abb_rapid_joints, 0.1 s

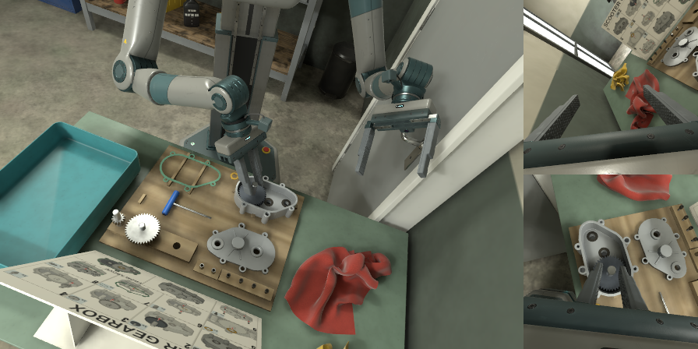R joints 29 14 -47 109 -151 88 9, 575 19 70, 33 35 -88, 72 -69 0, 32. L joints 8 27 4 128 38 -63 132, 643 289 268, 88 -32 -36, -48 -55 -68, 128. Torso joints 815. Base. Camera 1041 -102 757, -58 17 -79, 4 98 18
T_ROB_R: MoveAbsJ [29.3,14.4,-46.5,108.7,-150.7,87.6,9.1], vmax, fine, tool0;
T_ROB_R: g_MoveTo 32.4;
T_ROB_L: MoveAbsJ [7.7,26.8,3.7,127.9,37.9,-63.3,131.6], vmax, fine, tool0;
T_ROB_L: g_MoveTo 128.0;
Set_torso [814.5];
Set_base [0.0,0.0,0.0];

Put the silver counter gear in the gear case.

T_ROB_R: MoveAbsJ [29.6,14.3,-46.5,109.1,-150.5,88.3,9.4], vmax, fine, tool0;
Set_base [0.3,0.0,0.0];
